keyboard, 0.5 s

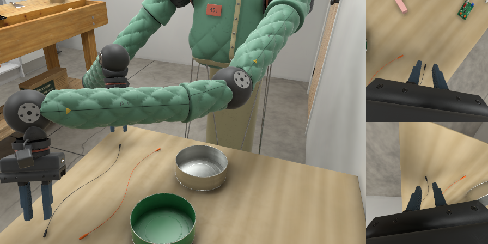R -191 487 782, 5 92 -40, 99 0 12, 27. L -291 478 433, 4 91 -42, -100 0 -10, 27. Camera 546, 1 51 86, 100 -1 0

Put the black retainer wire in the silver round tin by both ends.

R> d1 f35 s15 x1 L> a1 f41 w1 x1
